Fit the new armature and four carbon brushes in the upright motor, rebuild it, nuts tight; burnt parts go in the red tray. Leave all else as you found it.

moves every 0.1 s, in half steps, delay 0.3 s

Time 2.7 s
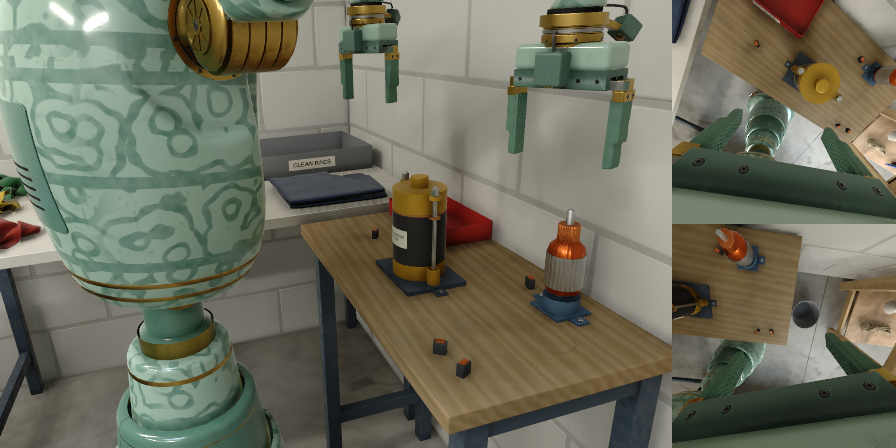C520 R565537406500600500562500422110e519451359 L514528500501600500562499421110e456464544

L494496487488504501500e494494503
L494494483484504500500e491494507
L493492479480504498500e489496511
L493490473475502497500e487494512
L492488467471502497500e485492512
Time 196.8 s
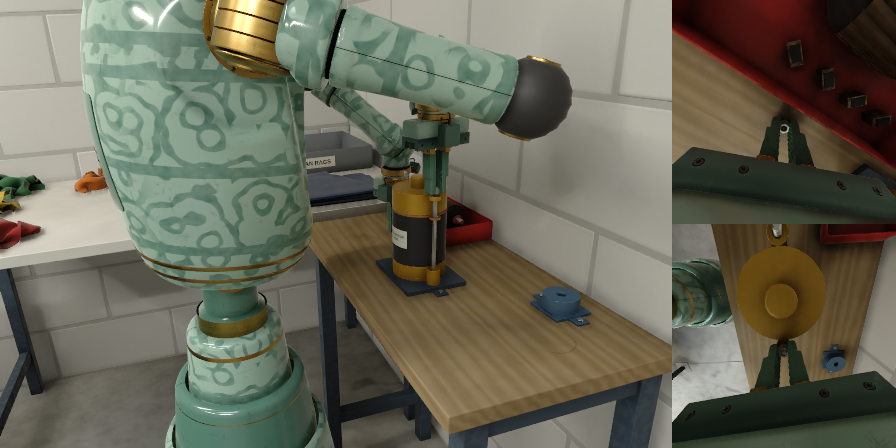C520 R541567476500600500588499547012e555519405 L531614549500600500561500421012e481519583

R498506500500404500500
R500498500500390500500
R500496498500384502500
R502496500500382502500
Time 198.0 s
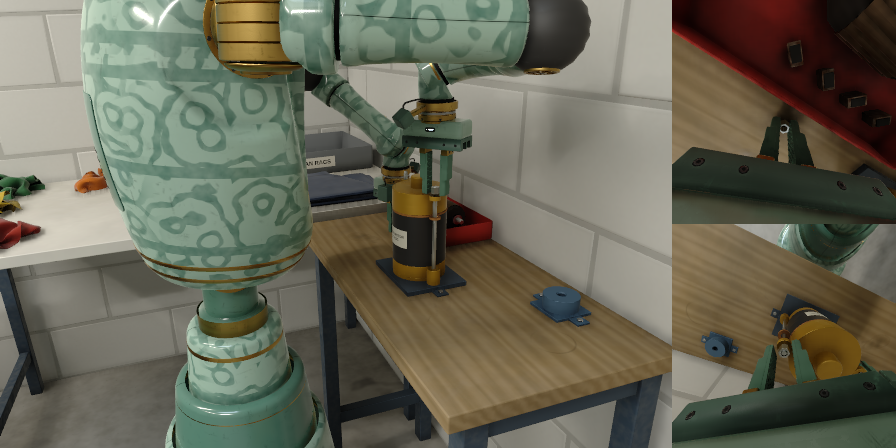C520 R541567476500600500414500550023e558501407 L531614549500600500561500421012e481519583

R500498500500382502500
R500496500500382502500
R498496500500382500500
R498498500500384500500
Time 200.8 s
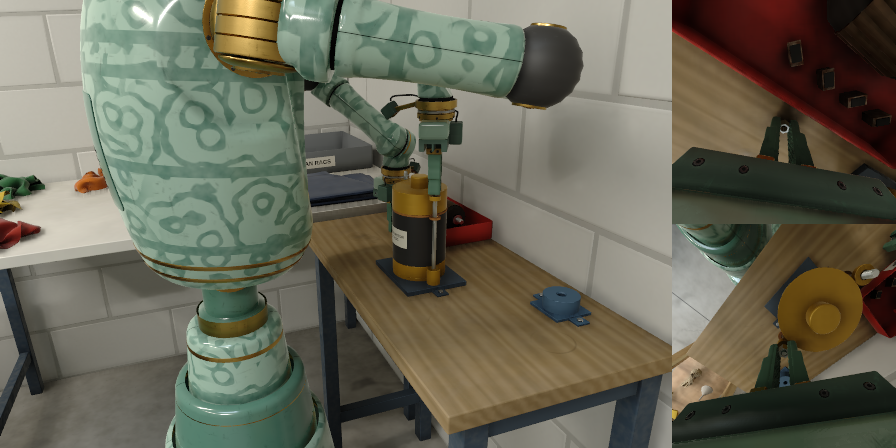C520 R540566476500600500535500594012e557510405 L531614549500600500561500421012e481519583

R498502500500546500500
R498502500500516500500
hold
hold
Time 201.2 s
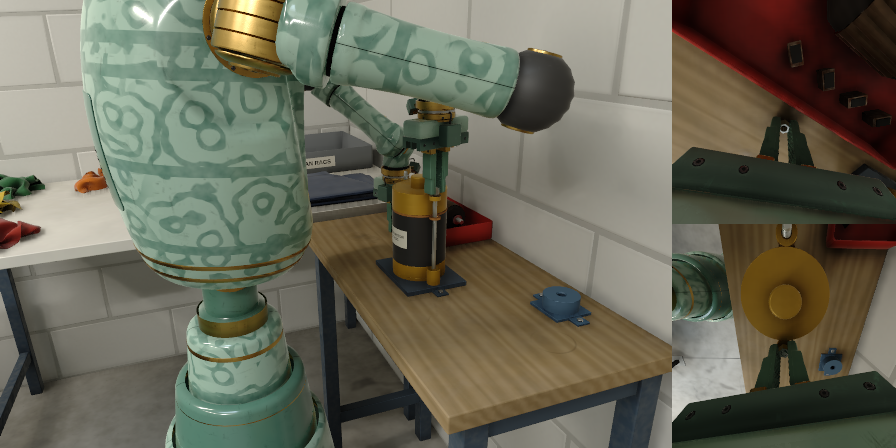C520 R541567476500600500587500550012e555517405 L531614549500600500561500421012e481519583

R498502500500466500511
R500502500500430500500
R500500500500402500500
R500498500500388502500
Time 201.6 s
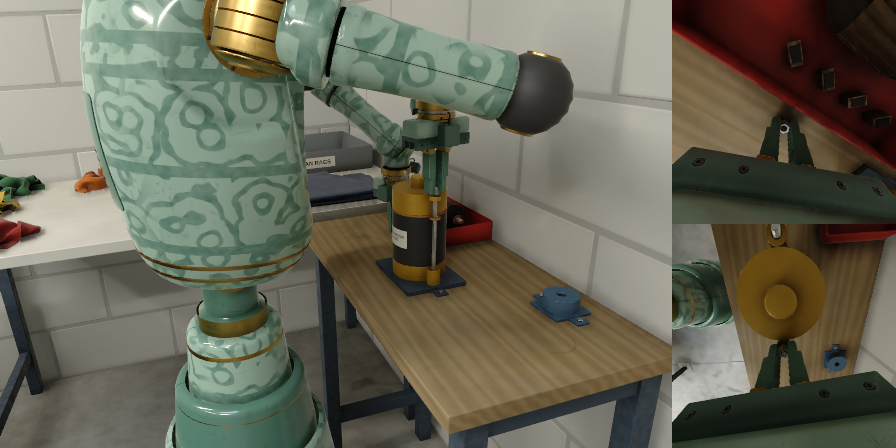C520 R541567476500600500587500549013e555518406 L531614549500600500561500421012e481519583

R500498498500384502500
R500498498500382502500
R498498500500382502500
R500498500500380500500
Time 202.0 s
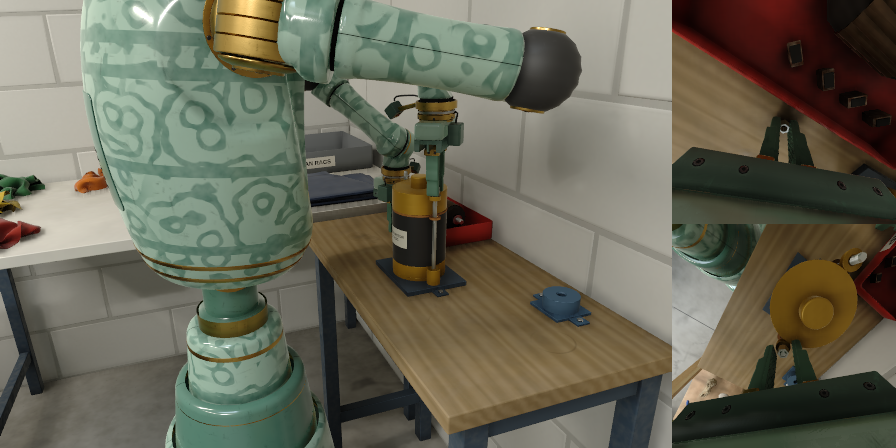C520 R541567476500600500530500596023e556511406 L531614549500600500561500421012e481519583

R500498500500380500500
R500498500500382502500
R500500500500382502500
R500500498500382500500
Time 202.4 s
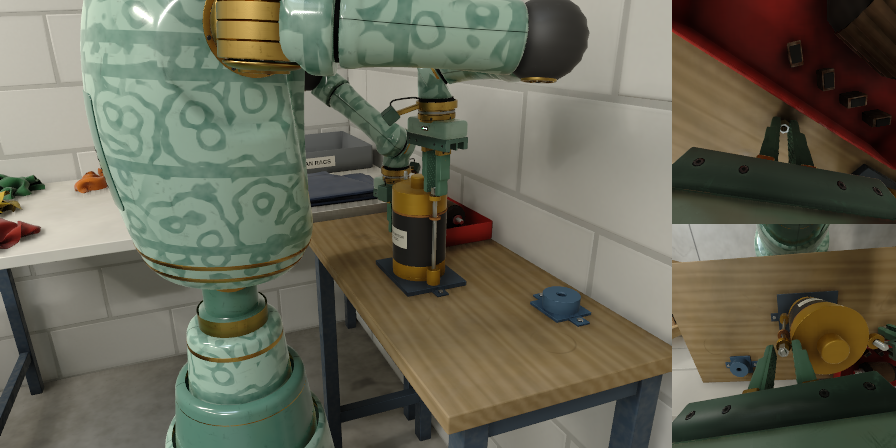C520 R541567476500600500444500583023e558503406 L531614549500600500561500421012e481519583

R500498498500382500500
R500498500498382502500
R500498500498382502500
R500498500500382502500e499478506
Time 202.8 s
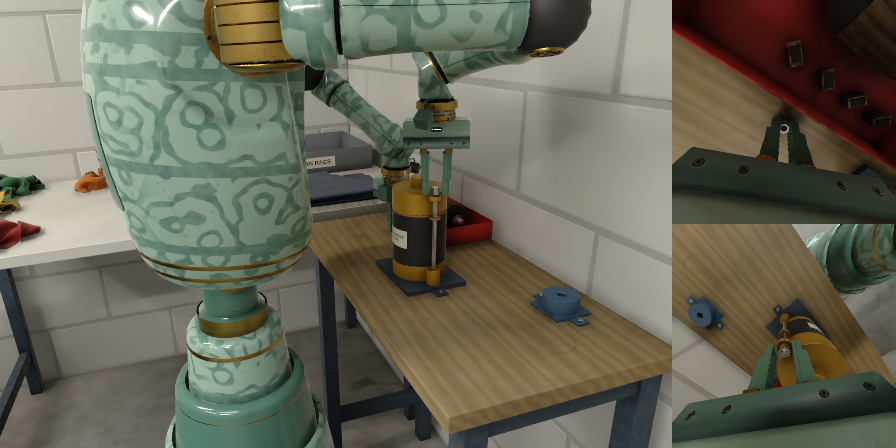C520 R540567476500600500400500507023e558496408 L531614549500600500561500421012e481519583

R500498500500380500500
R500500498500384500500
R500498500498398502500
R498498500498420502477
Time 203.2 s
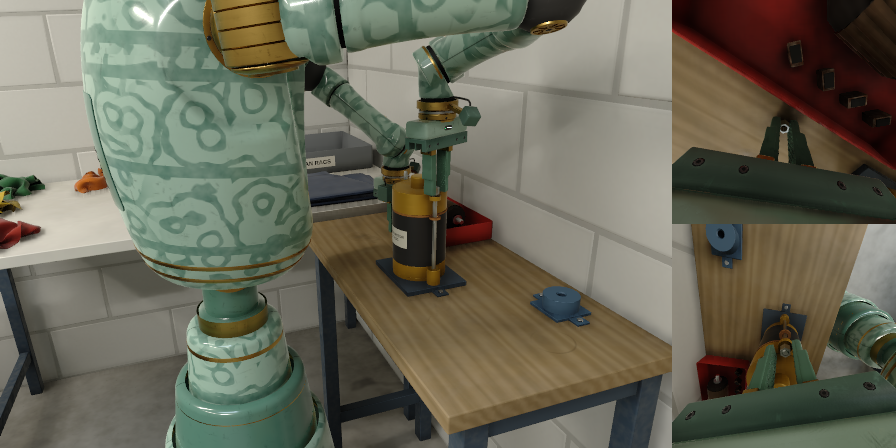C520 R541567476500600500431500427023e558490410 L531614549500600500561500421012e481519583

R498500500500456500500
R500500500502494500500
R500500500500534500500
R500500500500568498500
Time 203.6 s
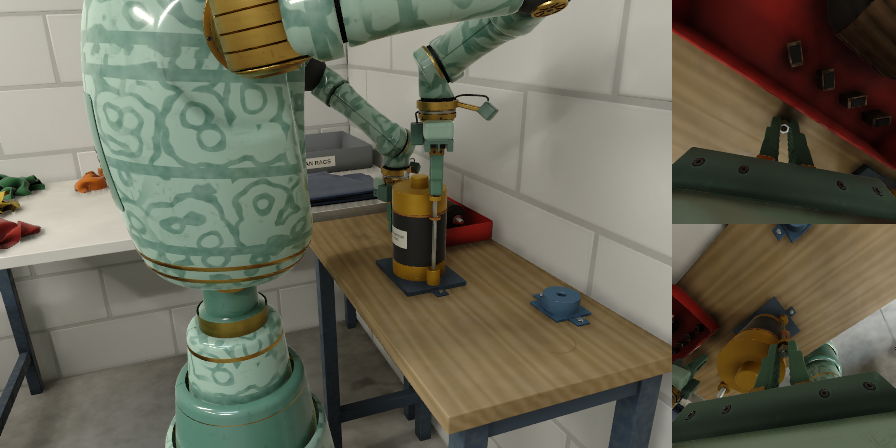C520 R540567476500600500493500400012e557485411 L531614549500600500561500421012e481519583

R500500500500594498500
R500500500502610500500
R500500502502616498500
R500500502502618498500
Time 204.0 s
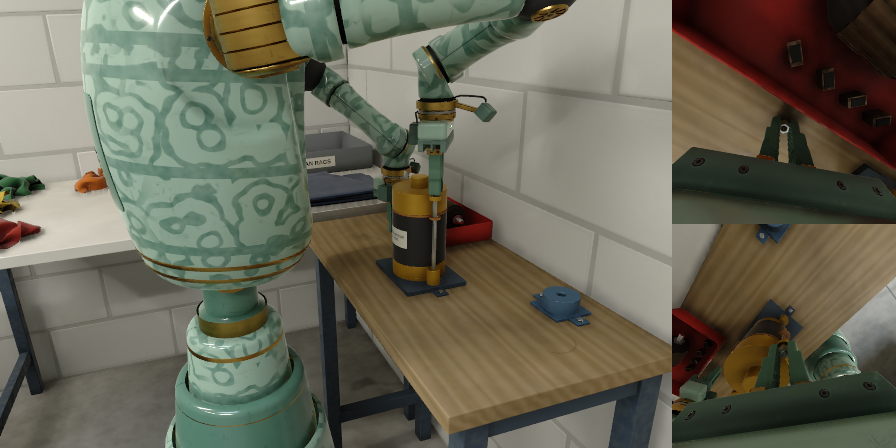C520 R540567476500600500461500408012e558486411 L531614549500600500561500421012e481519583

R500500502502618498500
R500500502502618498500
R500500502502618498500
R500500502502618498500
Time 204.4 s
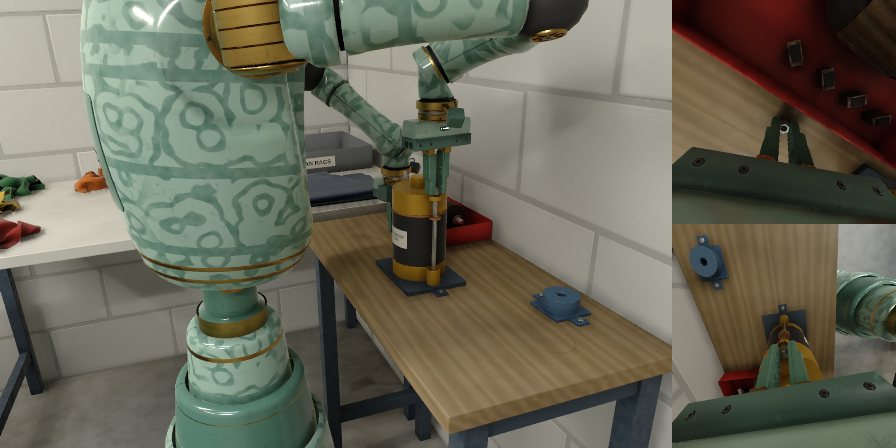C520 R540567476500600500404500471012e558492409 L531614549500600500561500421012e481519583

R500500504502618498500
R500500504502618498500
R500500502502618498500
R500500502500618498500e495542495
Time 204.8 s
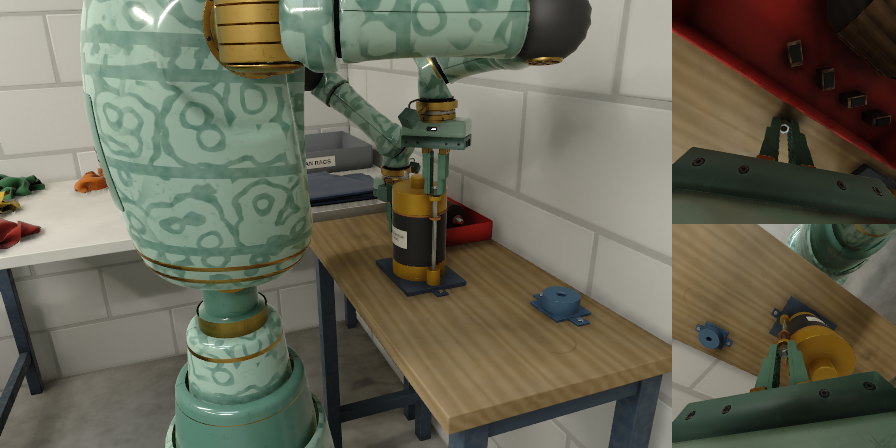C520 R540567476500600500417500556012e558498407 L531614549500600500561500421012e481519583

R500500502500618498500
R500500502500618498500
R500500502500618498500
R500500502500616498500
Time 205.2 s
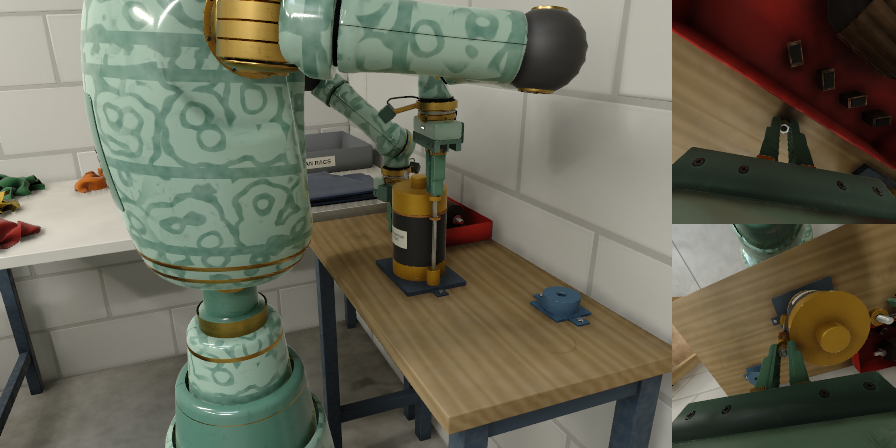C520 R540567476499600500491500600012e557506406 L531614549500600500561500421012e481519583

R500502500500602498500
R500502500500582498500
R500500500500546498500
R498500500500516500500
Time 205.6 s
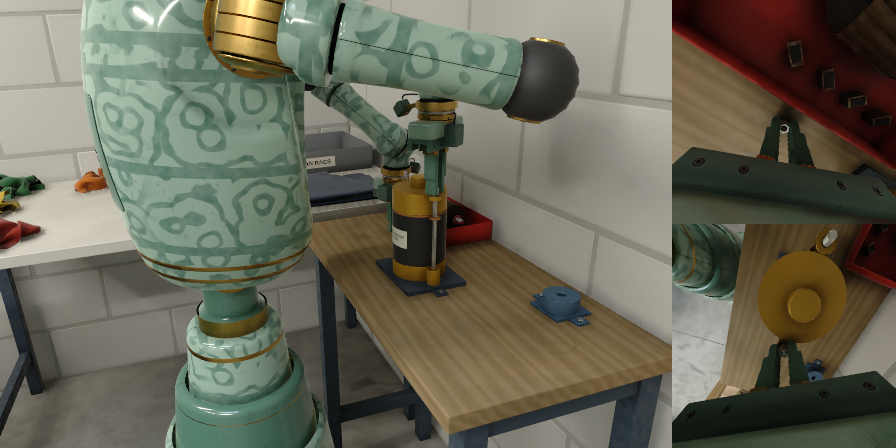C520 R540567476500600500571500571012e556514405 L531614549500600500561500421012e481519583

hold
hold
R498500500500466500511
R500500500500430500500
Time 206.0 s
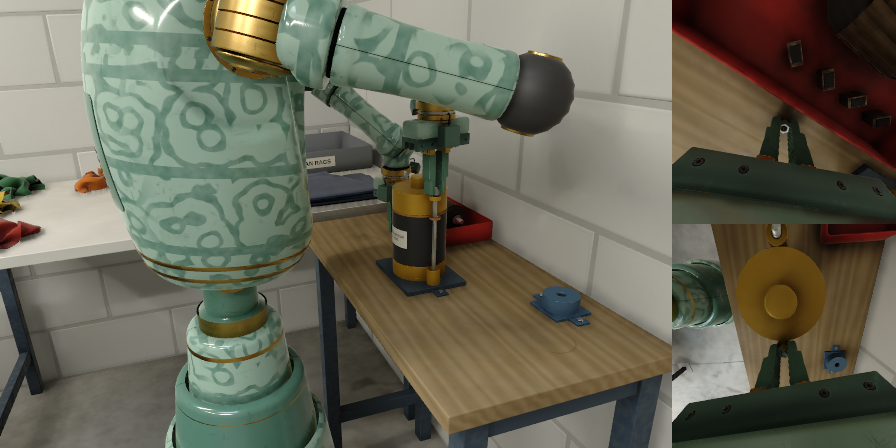C520 R541567476500600500588500547012e555518405 L531614549500600500561500421012e481519583

R500500500500404500500
R500500500500390502500
R500498498500384502500
R500498498500382500500
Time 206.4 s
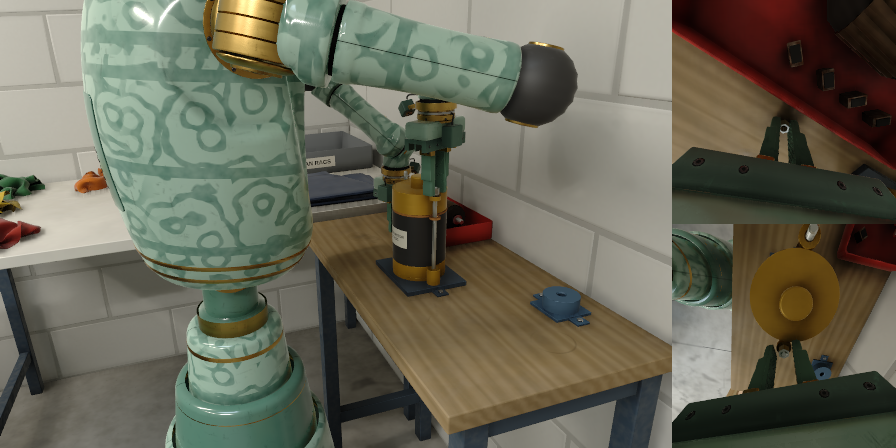C520 R541567476500600500567500574023e556515406 L531614549500600500561500421012e481519583

R500498500500380500500
R500498500500382502500
R500498500500382502500
R500498500500382500500
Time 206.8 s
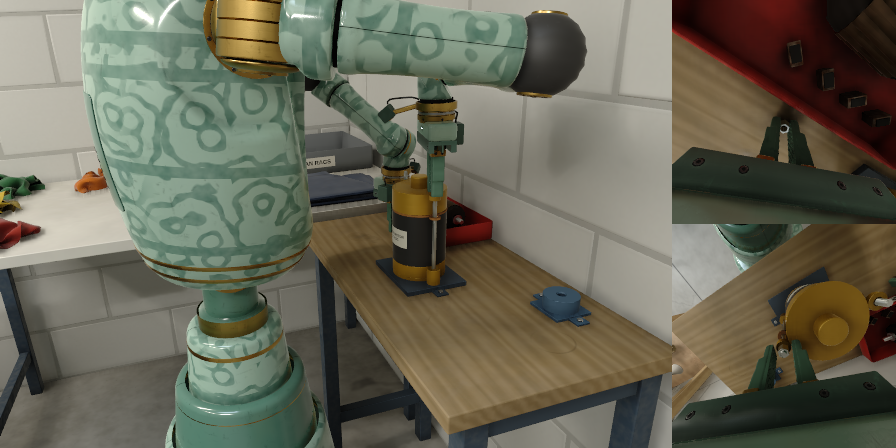C520 R540567476500600500485500599023e557507406 L531614549500600500561500421012e481519583

R500498500500382500500
R500498498498382502500
R500500498498382502500
R500500500500382500500
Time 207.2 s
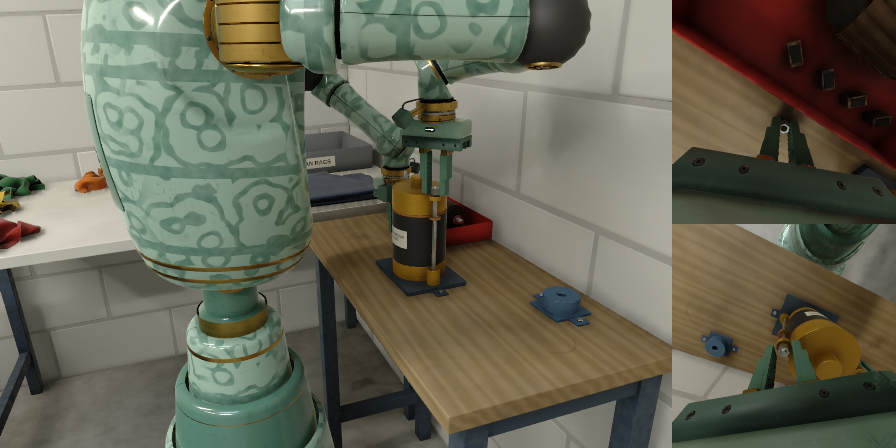C520 R540567476500600500414500550023e558499407 L531614549500600500561500421012e481519583

R500498500500380500500
R500498500500382502500
R500498500498382502500
R500498500498384502500
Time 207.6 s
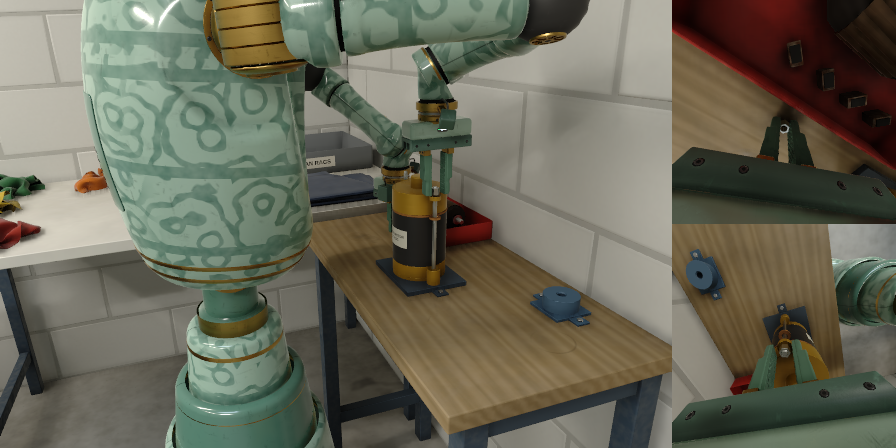C520 R540567476501600500407501464023e558492409 L531614549500600500561500421012e481519583

R500498500500398502500
R500498500500420500477
R500500498500456500500
R498500500500494500500
